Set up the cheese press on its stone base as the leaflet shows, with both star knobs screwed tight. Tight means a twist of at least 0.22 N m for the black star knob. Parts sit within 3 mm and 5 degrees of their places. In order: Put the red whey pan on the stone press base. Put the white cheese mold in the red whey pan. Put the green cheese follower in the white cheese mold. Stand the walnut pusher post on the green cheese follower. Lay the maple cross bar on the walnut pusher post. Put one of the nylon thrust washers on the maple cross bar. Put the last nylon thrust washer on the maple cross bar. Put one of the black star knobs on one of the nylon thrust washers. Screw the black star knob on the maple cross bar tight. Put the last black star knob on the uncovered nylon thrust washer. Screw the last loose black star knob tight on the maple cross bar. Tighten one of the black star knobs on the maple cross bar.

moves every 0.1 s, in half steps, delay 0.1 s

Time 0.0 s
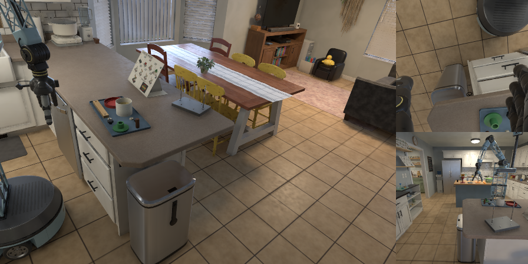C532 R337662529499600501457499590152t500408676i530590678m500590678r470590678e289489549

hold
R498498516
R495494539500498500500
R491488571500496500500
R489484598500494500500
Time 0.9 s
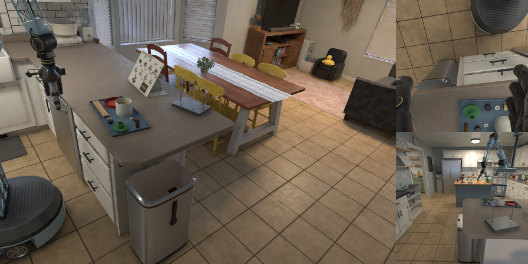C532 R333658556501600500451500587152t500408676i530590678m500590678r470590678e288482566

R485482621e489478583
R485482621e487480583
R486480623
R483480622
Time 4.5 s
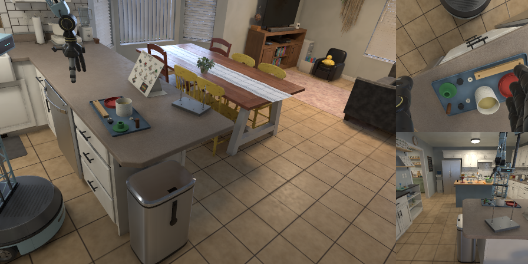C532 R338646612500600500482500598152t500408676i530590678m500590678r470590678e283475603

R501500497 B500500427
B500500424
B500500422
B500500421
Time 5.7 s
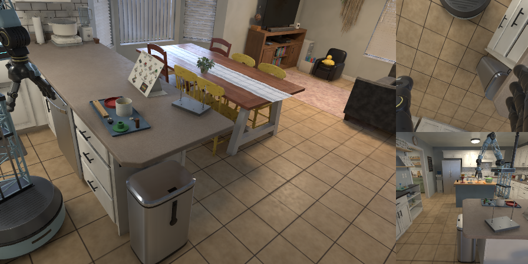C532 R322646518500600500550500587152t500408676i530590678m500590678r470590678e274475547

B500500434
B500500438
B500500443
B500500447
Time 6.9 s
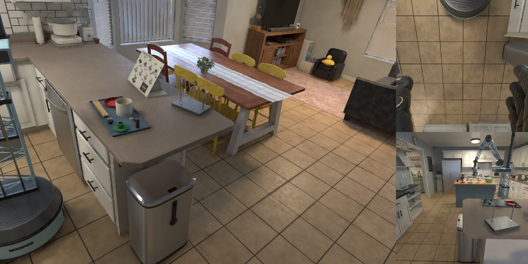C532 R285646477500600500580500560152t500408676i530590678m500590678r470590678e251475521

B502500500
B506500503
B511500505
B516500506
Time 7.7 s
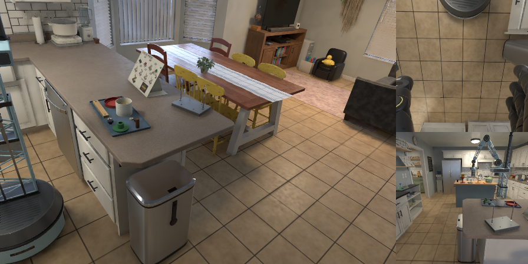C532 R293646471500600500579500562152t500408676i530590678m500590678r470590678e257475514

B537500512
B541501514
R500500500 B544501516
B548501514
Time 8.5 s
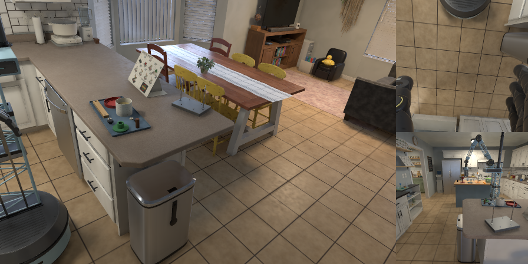C532 R327646446500600500572500569152t500408676i530590678m500590678r470590678e285475487

R501500502 B563501521
B566501521
R502500499 B568501522
B570502523
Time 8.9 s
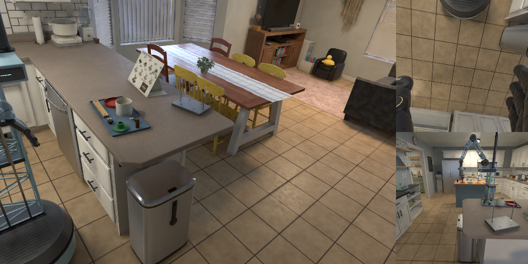C532 R351646431500600500568500573152t500408676i530590678m500590678r470590678e306475470

B571502524
B572502522
B573502522
B574502523
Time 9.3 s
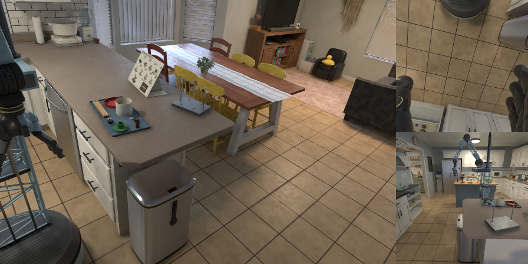C532 R380646416500600500562500578152t500408676i530590678m500590678r470590678e332475452

B575502523
B576502524
B575502524
B574502523
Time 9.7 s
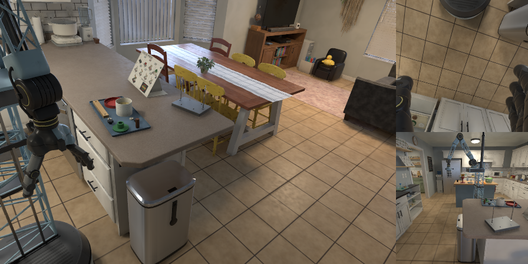C532 R411646403500600500556500583152t500408676i530590678m500590678r470590678e360475435

B574501523
B574501523
B572502524
B571502524
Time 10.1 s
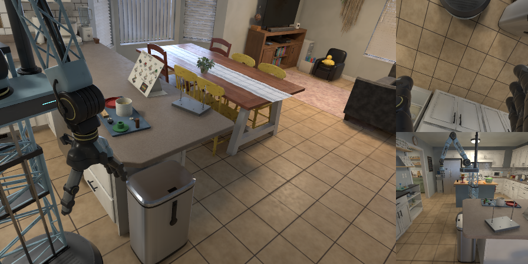C532 R442646392500600500550500587152t500408676i530590678m500590678r470590678e389475420

B569502522
B567501521
B565501520
B563501521
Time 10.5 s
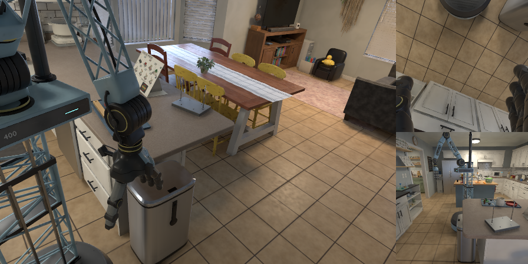C532 R471646383500600500544500590152t500408676i530590678m500590678r470590678e417475408

B560501520
B557501518
R497500499 B554501518
B551501516
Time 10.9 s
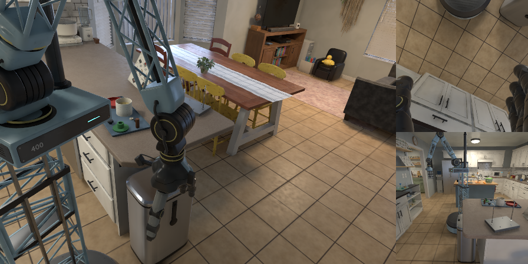C532 R497646378500600500539500592152t500408676i530590678m500590678r470590678e442475399

B547501515
B543501514
B540501512
B536501511
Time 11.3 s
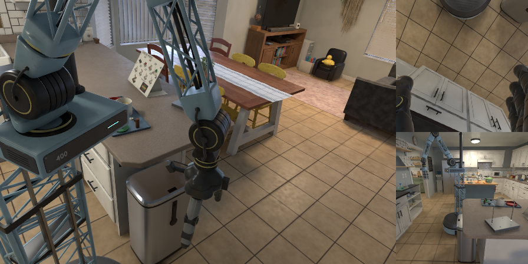C532 R517646375500600500534500594152t500408676i530590678m500590678r470590678e462475394

B532501510
B528500508
B523500506
B519500506
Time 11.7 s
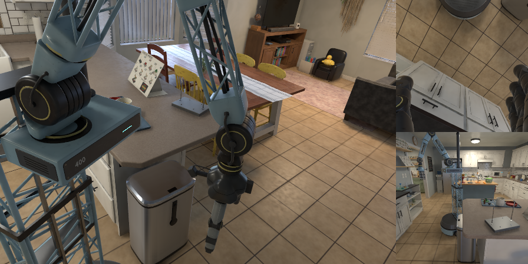C532 R531646373500600500532500595152t500408676i530590678m500590678r470590678e477475390

B515500506
B510500505
B505500503
hold
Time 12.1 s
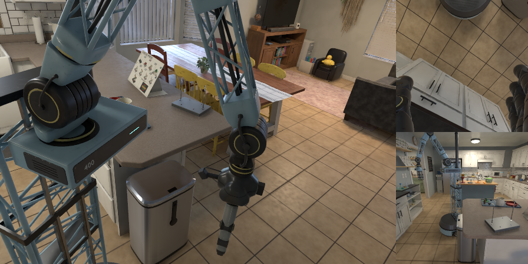C532 R537646373500600500531500595152t500408676i530590678m500590678r470590678e483475388

B503500504
B506500506
B510500508
B513500510
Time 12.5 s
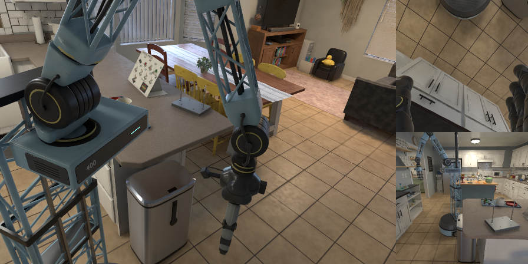C532 R539646374500600500529500596152t500408676i530590678m500590678r470590678e485475388

B516501513
B520501516
B523501517
B526501518
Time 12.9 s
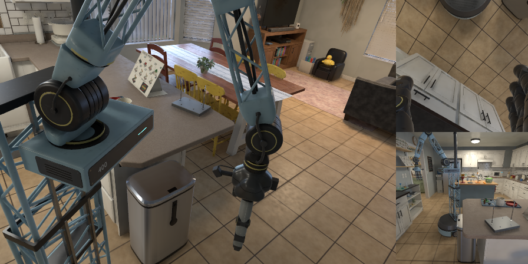C532 R548646377500600500525500597152t500408676i530590678m500590678r470590678e492475389

B530501521
R501498502 B534501523
R503500501 B536501526
B539501530
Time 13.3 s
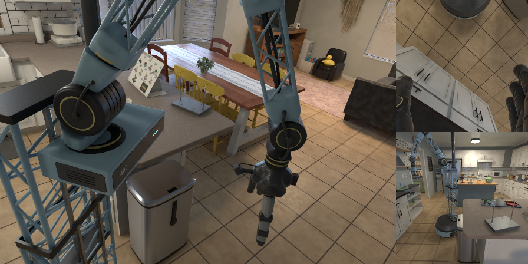C532 R563645383500600500518500598152t500408676i530590678m500590678r470590678e506475391

B542501533
B545502535
B548502537
R501500502 B551502538
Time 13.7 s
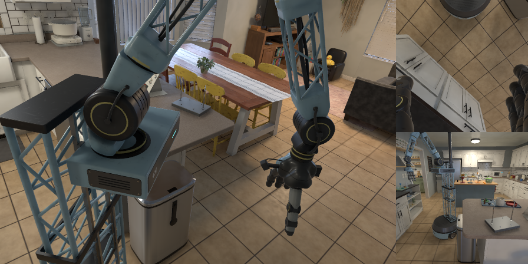C532 R583646393500600500507500600152t500408676i530590678m500590678r470590678e525475395

B553502540
B555502543
B558502545
B560503547
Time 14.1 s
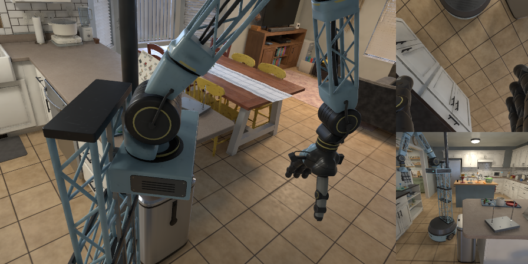C532 R607646408500600500495500600152t500408676i530590678m500590678r470590678e548475402

B562503549
B564503549
B566503550
R501500502 B567503552
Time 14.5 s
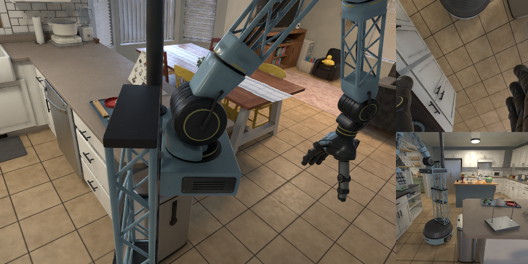C532 R632646430500600500480500598152t500408676i530590678m500590678r470590678e575475415

B569504553
B570504555
B571504555
B573504555
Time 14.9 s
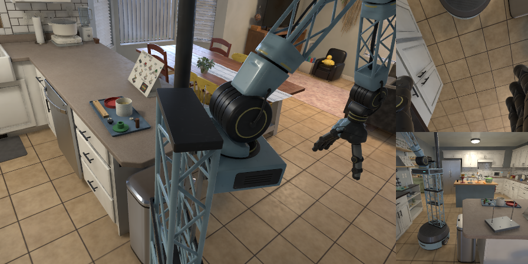C532 R655646458500600500464500593152t500408676i530590678m500590678r470590678e601475434

B574504556
B574504557
B575504557
B576504557
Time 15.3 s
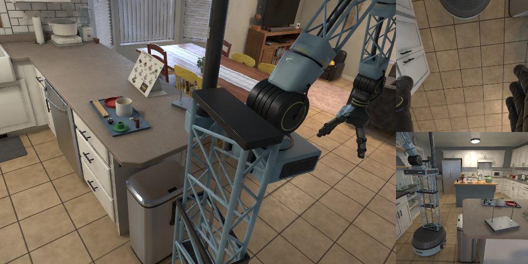C532 R675646492500600500448500585152t500408676i530590678m500590678r470590678e625475458

B576505558
B576505559
B576504556
B575504556
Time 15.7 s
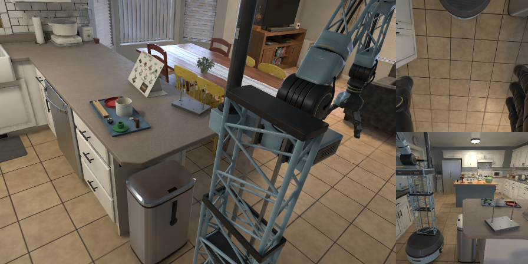C532 R688646530500600500433500574152t500408676i530590678m500590678r470590678e645475487

B575504557
B575504556
B574504556
B573504556
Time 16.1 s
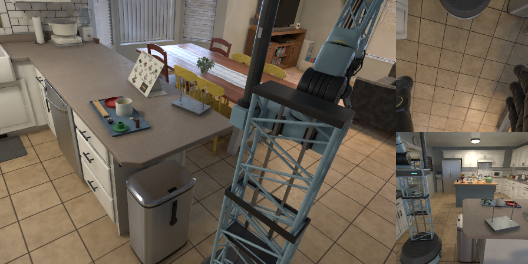C532 R694646569500600500421500561152t500408676i530590678m500590678r470590678e660475519

B573504554
B572504553
B570504553
B568504551
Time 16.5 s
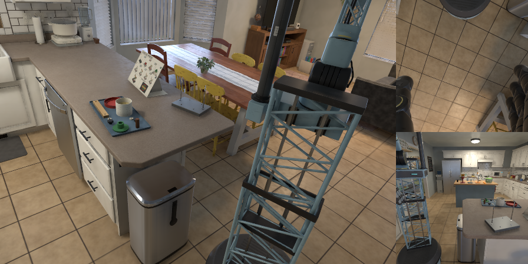C532 R694646607500600500411500546152t500408676i530590678m500590678r470590678e668475553

B567503549
B565503547
B563503548
B562503546
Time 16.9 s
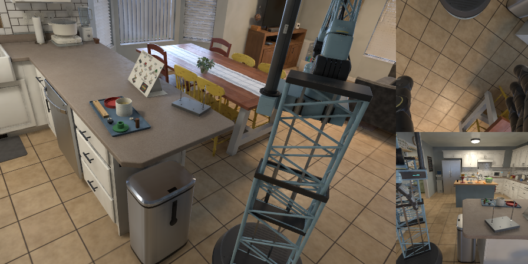C532 R688646637500600500406500533152t500408676i530590678m500590678r470590678e671475584

B560502544
B557502542
B555502541
B553502539
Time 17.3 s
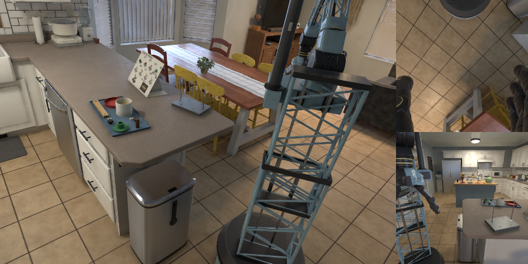C532 R677646671500600500402500518152t500408676i530590678m500590678r470590678e669475612

B550502537
B547502535
R501500497 B544501533
B542501530
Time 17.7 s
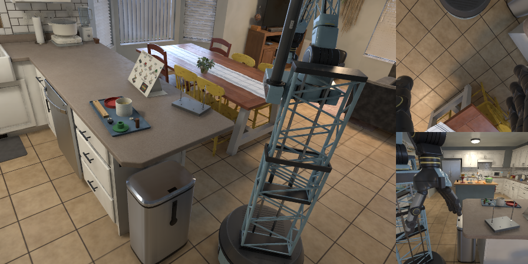C532 R665646694500600500400500506152t500408676i530590678m500590678r470590678e664475635

B539501529
B536501527
B532501525
B529501522
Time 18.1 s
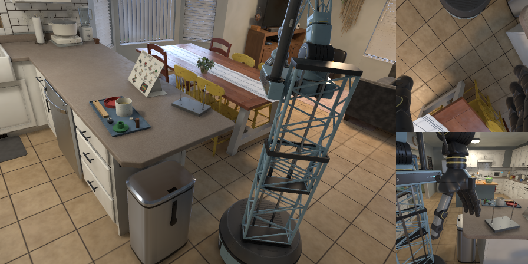C532 R654646710500600500400500497152t500408676i530590678m500590678r470590678e658475653

B526501518
R502500499 B523500516
B520500514
R502498499 B516500513
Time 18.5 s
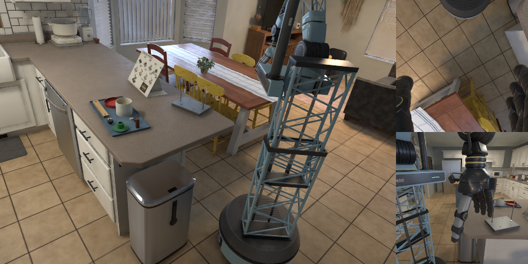C532 R647646721500600500400500491152t500408676i530590678m500590678r470590678e654475664

B513500510
B509500508
B506500506
hold
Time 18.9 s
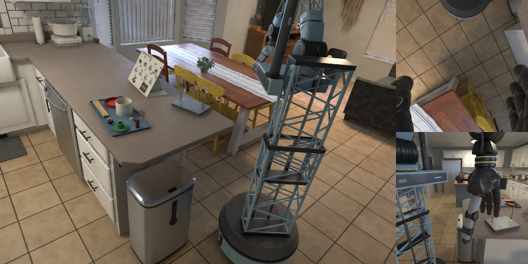C532 R643646726500600500401500489152t500408676i530590678m500590678r470590678e651475670

B501500506
B501500513
B502500522
B503500530
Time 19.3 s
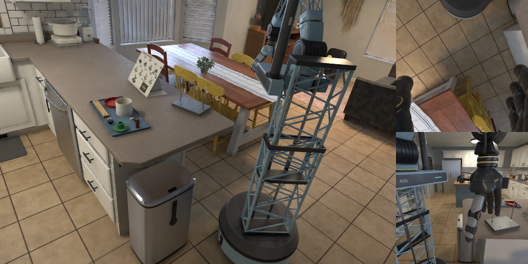C532 R641646726500600500401500487152t500408676i530590678m500590678r470590678e650475671

R497500499 B504500537
B505500544
B506500551
B507501558
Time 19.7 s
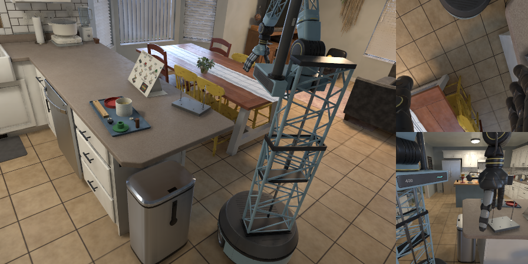C532 R623646724500600500403500474152t500408676i530590678m500590678r470590678e641475671

B507501563
R497500499 B507501567
B508501571
B509501574
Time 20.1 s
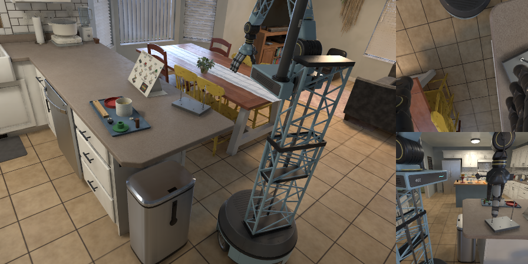C532 R597646718500600500410500456152t500408676i530590678m500590678r470590678e625475669

B509501576
B509501577
B508501576
B508501575
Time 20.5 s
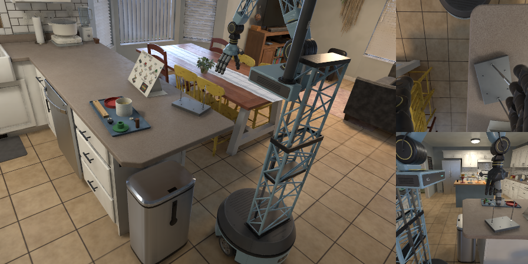C532 R568646704500600500423500436152t500408676i530590678m500590678r470590678e607475663

B508501573
B508501569
B507501565
B507501560
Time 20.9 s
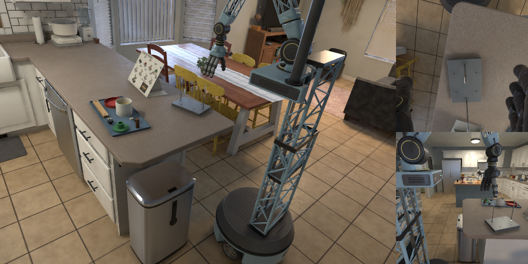C532 R545646685501600500439500421152t500408676i530590678m500590678r470590678e591475654

B506501554
R501500502 B505501547
B504501540
B504501533
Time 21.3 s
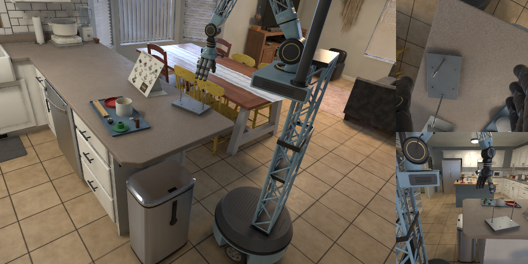C532 R531646669501600500452500412152t500408676i530590678m500590678r470590678e581475644

B503501524
R501500502 B501501515
R502500504 B500501507
hold
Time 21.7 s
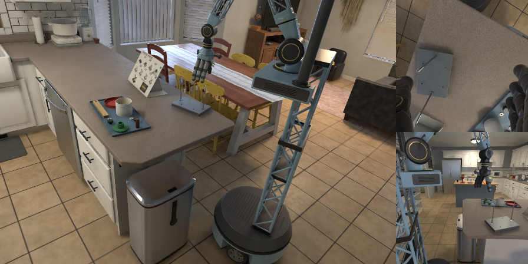C532 R526646662501600500457501410152t500408676i530590678m500590678r470590678e577475640

hold
R500500500
hold
hold
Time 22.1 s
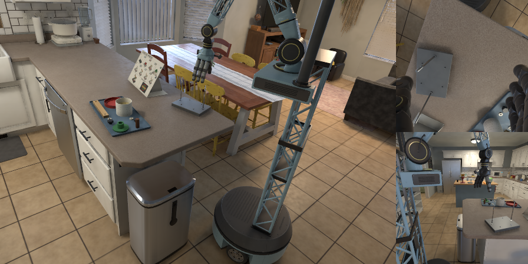C532 R526646662500600500458500409152t500408676i530590678m500590678r470590678e577475639

hold
hold
B502500503
B510500513
B521500526
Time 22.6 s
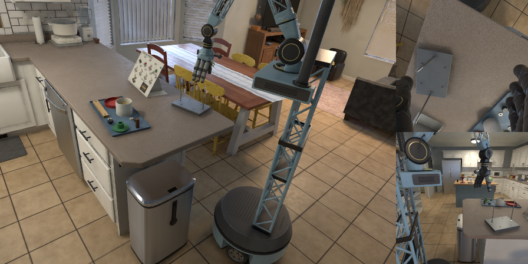C532 R526646662500600500458500409152t500408676i530590678m500590678r470590678e577475639

R493502499 B531501536
B539501545
B545501553
B548502559
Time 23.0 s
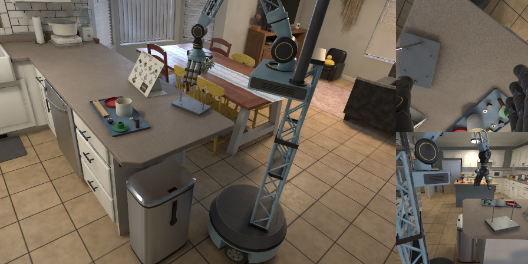C532 R508646650500600500470500405152t500408676i530590678m500590678r470590678e561475635

R499500498 B548502561
B545501556
B539501549
B531500541
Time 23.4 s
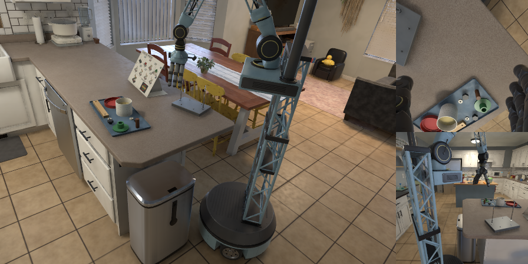C532 R482646632500600500488500401152t500408676i530590678m500590678r470590678e538475627

B521500527
B509499513
R503498503
R506498504
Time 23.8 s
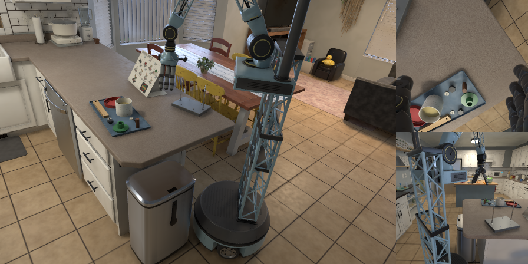C532 R472646622501600501496501400152t500408676i530590678m500590678r470590678e528475621

hold
hold
hold
hold
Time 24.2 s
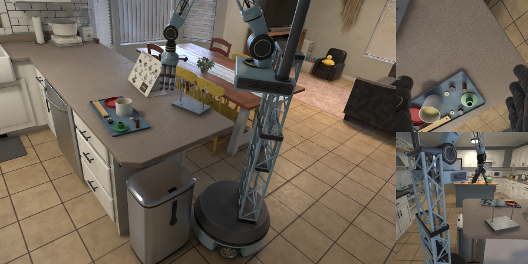C532 R472646622500600500496500400152t500408676i530590678m500590678r470590678e528475622

hold
hold
R478498516 B500500500
R455492532501502502500
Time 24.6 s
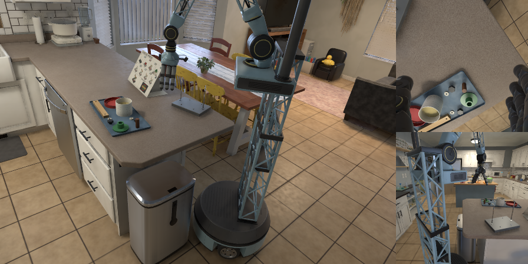C532 R473646622500600500496500400152t500408676i530590678m500590678r470590678e528475621

R428490551499506503500
R410488565498506505500
R400486572499508507500
R398486573499508507500
